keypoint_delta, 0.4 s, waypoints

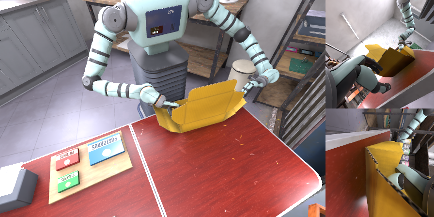R 50 606 456, 32 65 -69, 92 -6 38, 0, tips 12 35 104, 17 45 105, 3 45 105. L 399 581 589, -61 66 -45, 53 76 39, 40, tips 13 -13 104, 18 -66 105, 3 -66 105. Base. Camera 636, -3 75 66, 100 5 0

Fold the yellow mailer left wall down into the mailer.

R500504497499502501499502500t507527486i500480489m501492496 L473498478483490508486495520t500500500i500501500m500500500 B500500500
